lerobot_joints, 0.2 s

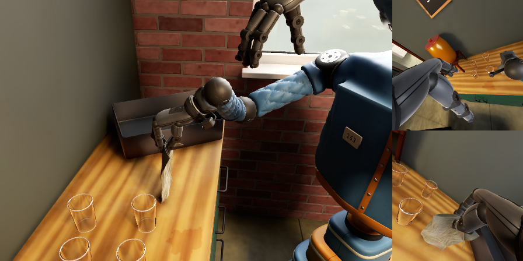R joints 67 16 -38 89 4 -106 54, 660 -219 185, 19 -12 -98, 84 -50 22, 0, tips 16 33 124, 24 49 124, 6 48 125, -13 48 120. L joints 125 2 -56 63 66 -115 54, 510 14 497, 0 0 -100, -100 0 0, 96, tips 17 13 122, 29 -106 123, 6 -107 125, -18 -107 121. Torso joints 370. Camera 847 452 656, -34 -79 -52, -92 39 0
{"right_j1.pos": 66.7, "right_j2.pos": 16.4, "right_j3.pos": -37.8, "right_j4.pos": 89.5, "right_j5.pos": 3.5, "right_j6.pos": -105.9, "right_j7.pos": 53.6, "right_grip.pos": 0, "right_thumb_x.pos": 16.1, "right_thumb_y.pos": 32.9, "right_thumb_z.pos": 124.5, "right_index_x.pos": 23.6, "right_index_y.pos": 48.9, "right_index_z.pos": 124.4, "right_middle_x.pos": 5.6, "right_middle_y.pos": 48.1, "right_middle_z.pos": 125.2, "right_ring_x.pos": -12.6, "right_ring_y.pos": 47.8, "right_ring_z.pos": 120.5, "left_j1.pos": 124.6, "left_j2.pos": 1.7, "left_j3.pos": -56.3, "left_j4.pos": 63.0, "left_j5.pos": 66.2, "left_j6.pos": -115.5, "left_j7.pos": 53.6, "left_grip.pos": 100, "left_thumb_x.pos": 16.9, "left_thumb_y.pos": 12.6, "left_thumb_z.pos": 122.0, "left_index_x.pos": 29.1, "left_index_y.pos": -106.0, "left_index_z.pos": 123.5, "left_middle_x.pos": 5.6, "left_middle_y.pos": -106.9, "left_middle_z.pos": 124.6, "left_ring_x.pos": -18.0, "left_ring_y.pos": -107.0, "left_ring_z.pos": 121.0, "t1.pos": 369.6}

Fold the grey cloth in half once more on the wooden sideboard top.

{"right_j1.pos": 67.1, "right_j2.pos": 16.5, "right_j3.pos": -37.8, "right_j4.pos": 88.3, "right_j5.pos": 3.8, "right_j6.pos": -105.0, "right_j7.pos": 53.7, "right_grip.pos": 0, "right_thumb_x.pos": 18.4, "right_thumb_y.pos": 49.2, "right_thumb_z.pos": 119.5, "right_index_x.pos": 22.9, "right_index_y.pos": 41.5, "right_index_z.pos": 121.3, "right_middle_x.pos": 5.6, "right_middle_y.pos": 43.3, "right_middle_z.pos": 122.8, "right_ring_x.pos": -12.2, "right_ring_y.pos": 48.5, "right_ring_z.pos": 120.4, "left_j1.pos": 124.5, "left_j2.pos": 1.7, "left_j3.pos": -56.3, "left_j4.pos": 63.1, "left_j5.pos": 66.2, "left_j6.pos": -115.5, "left_j7.pos": 53.6, "left_grip.pos": 100, "left_thumb_x.pos": 16.9, "left_thumb_y.pos": 12.6, "left_thumb_z.pos": 122.0, "left_index_x.pos": 29.1, "left_index_y.pos": -106.0, "left_index_z.pos": 123.5, "left_middle_x.pos": 5.6, "left_middle_y.pos": -106.9, "left_middle_z.pos": 124.6, "left_ring_x.pos": -18.0, "left_ring_y.pos": -107.0, "left_ring_z.pos": 121.0, "t1.pos": 369.7}
